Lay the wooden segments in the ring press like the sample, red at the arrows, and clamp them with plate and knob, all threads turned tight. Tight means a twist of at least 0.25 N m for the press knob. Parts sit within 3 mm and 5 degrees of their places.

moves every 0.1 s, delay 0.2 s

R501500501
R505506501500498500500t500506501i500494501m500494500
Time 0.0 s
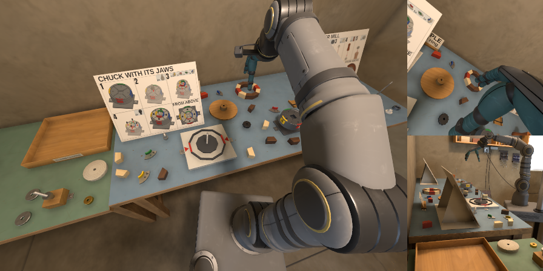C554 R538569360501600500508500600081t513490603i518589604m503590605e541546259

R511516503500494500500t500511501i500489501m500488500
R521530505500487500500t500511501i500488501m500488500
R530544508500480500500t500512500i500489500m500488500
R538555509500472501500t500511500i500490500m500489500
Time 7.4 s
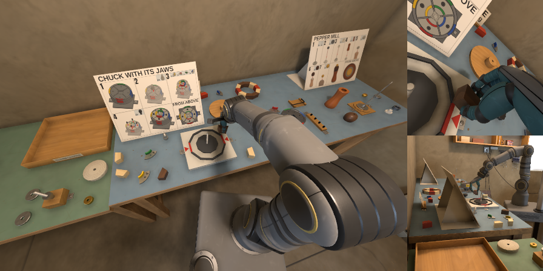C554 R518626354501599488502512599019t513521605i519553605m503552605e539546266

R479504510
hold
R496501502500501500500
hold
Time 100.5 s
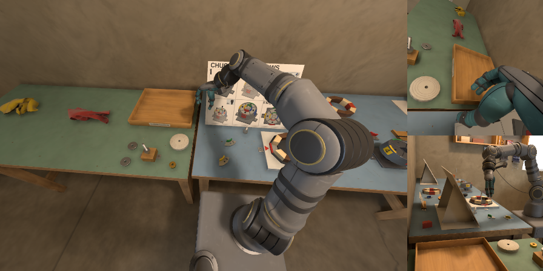C554 R501601364488598486422499562045t513511605i517568605m503568605e546550282

B495564500
B496561500
B497557499
B497553499
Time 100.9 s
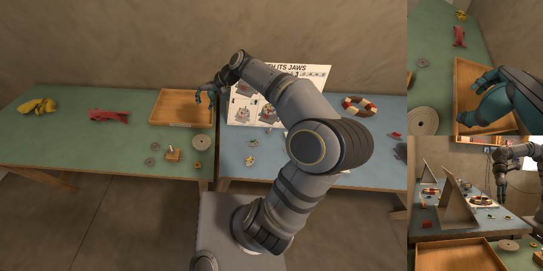C554 R501601364488598486422499562045t513511605i517568605m503568605e547550282

B497548500
B497543500
B498537500
B498532500
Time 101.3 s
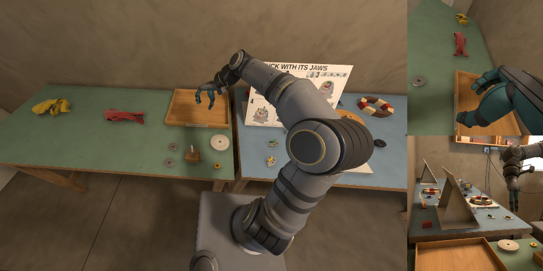C554 R501601364488598486422499562045t513511605i517568605m503568605e548550281

B498526500
B498521499
B499515499
B500508500
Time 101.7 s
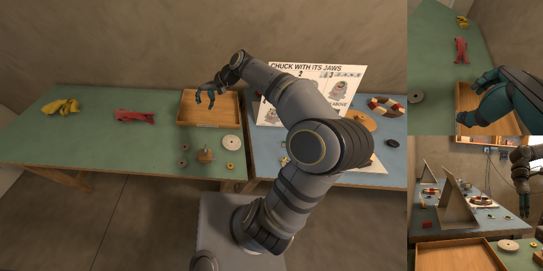C554 R501601364488598486422499562045t513511605i517568605m503568605e549550281

hold
hold
hold
hold
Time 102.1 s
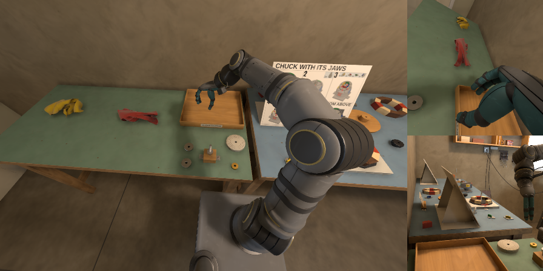C554 R501601364488598486422499562045t513511605i517568605m503568605e550550281

B502500500
B510500500
R501500501 B518500500
B519500500
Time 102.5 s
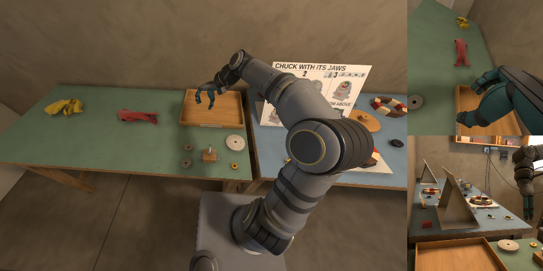C554 R501601364488598486422499562045t513511605i517568605m503568605e550550283

B511500500
hold
hold
hold
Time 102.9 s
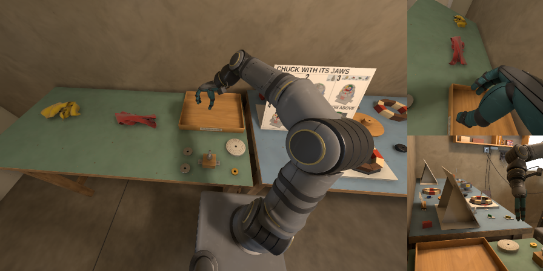C554 R501602364488598486422499562045t513511605i517568605m503568605e550550281

hold
R512496504499506501500
R524491508499513502500
R538486514498522504500
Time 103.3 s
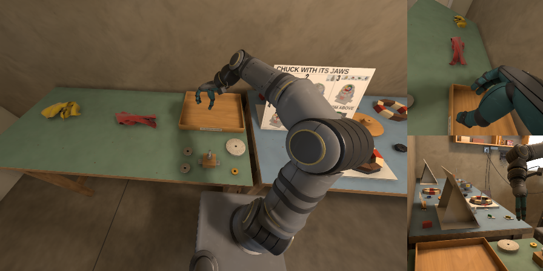C554 R501601364488598486422499562045t513511605i517568605m503568605e550550281

R547483517497529506500
R552482519497535508500
R554482519498539508500
R553484519499541509500
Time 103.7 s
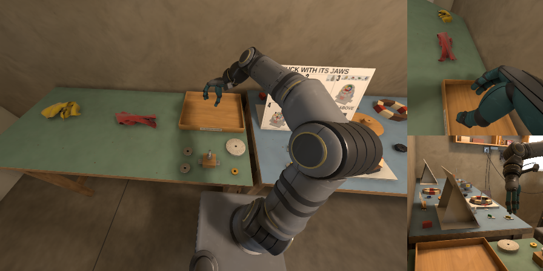C554 R512597368480597487438498579045t513511605i517568605m503568605e549549277

R551487520499542509500
R548493522500542509500
R545499524501541509500
R541505526503541508500
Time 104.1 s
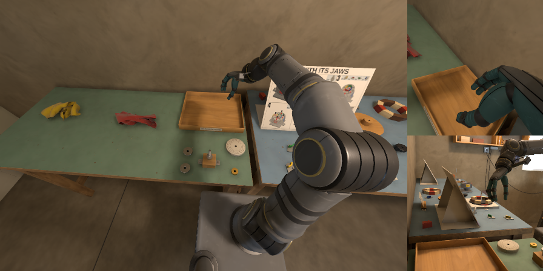C554 R528592374467595497478495597045t513511605i517568605m503568605e548547273

R537512527504542508500
R532518528504542507500
R528523529505542507500
R523527530506542506500
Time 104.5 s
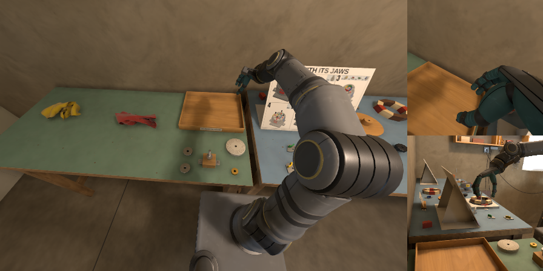C554 R540594383462591515523493597045t513511605i517568605m503568605e547547272

R519530530508541506500
R516531531509540505500
R514532531509540504500
R515533533509540503500
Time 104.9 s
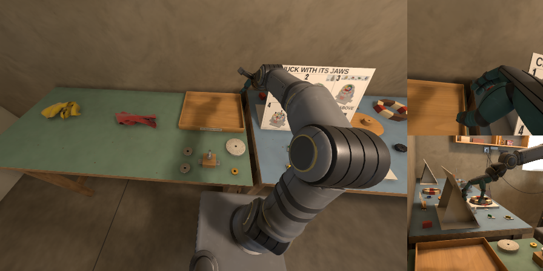C554 R549602392467587537564492577045t513511605i517568605m503568605e546549278

R517533535510541501500
R521534538511542499500
R525535541511542498500
R535535545510537498500
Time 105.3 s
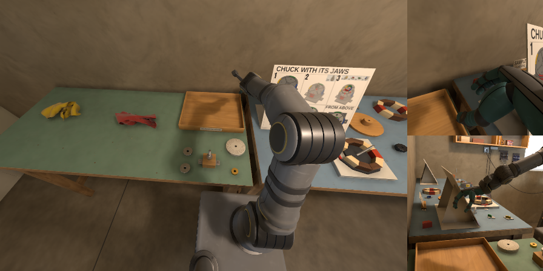C554 R554613403483582554590491542045t513511605i517568605m503568605e540555292

R545535548508531498500
R556531547505521498500
R563527543503512499500
R563522534
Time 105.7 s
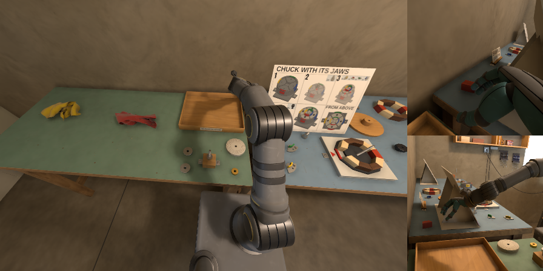C554 R566623417507577564599488504045t513511605i517568605m503568605e538572311

R558519526
R548516517
R538513510
R525508505
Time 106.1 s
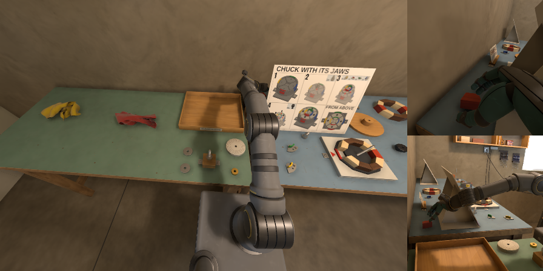C554 R585630428512576564599487496045t513511605i517568605m503568605e546589320

hold
hold
hold
hold
